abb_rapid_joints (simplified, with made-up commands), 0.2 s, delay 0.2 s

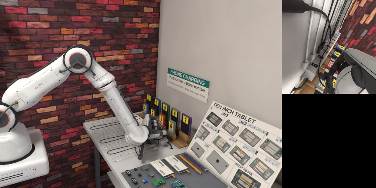R joints 19 48 104 -44 -73 -39, 796 -40 77, 97 -2 -23, 1 100 -7, 0, tips 23 57 155, 27 75 157, 9 65 88, -14 61 79, -31 60 72. Torso joints 568. Base. Camera 134 -944 662, 46 83 -32, 88 -48 3
MoveAbsJ [18.7,48.0,104.0,-44.2,-73.5,-38.9], v10, fine, tool0;
g_MoveTo 0.0;
Set_thumb [23.2,56.8,155.4];
Set_index [26.7,75.2,156.9];
Set_middle [9.4,64.6,88.5];
Set_ring [-14.5,61.4,79.1];
Set_little [-31.4,59.8,72.2];
Set_torso [568.4];
Set_base [0.0,0.0,0.0];

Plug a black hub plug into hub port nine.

MoveAbsJ [18.6,48.4,103.9,-44.2,-73.1,-39.5], v20, fine, tool0;
Set_thumb [26.1,71.8,147.4];
Set_index [28.9,62.2,148.9];
Set_middle [9.4,64.7,88.6];
Set_ring [-14.6,61.6,78.4];
Set_little [-30.6,59.8,72.4];
